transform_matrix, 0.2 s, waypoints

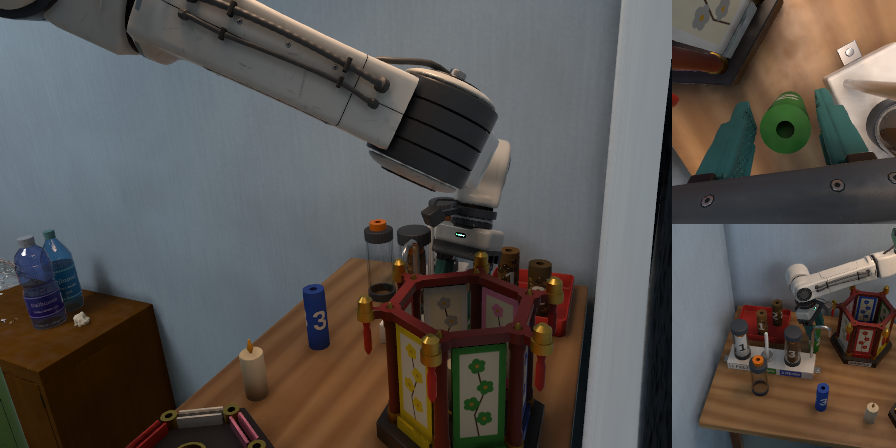R 652 335 101, -17 -30 -94, -87 49 0, 52. Base. Camera 701 -395 490, -29 90 -32, 96 28 -9
matrix: -0.460 -0.871 -0.171 0.652 -0.818 0.491 -0.299 0.335 0.344 0.002 -0.939 0.101; gripper: 0.052
base: 0.000 0.000 0.000

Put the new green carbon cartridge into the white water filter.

matrix: -0.460 -0.872 -0.169 0.652 -0.819 0.490 -0.298 0.335 0.343 0.002 -0.939 0.101; gripper: 0.012
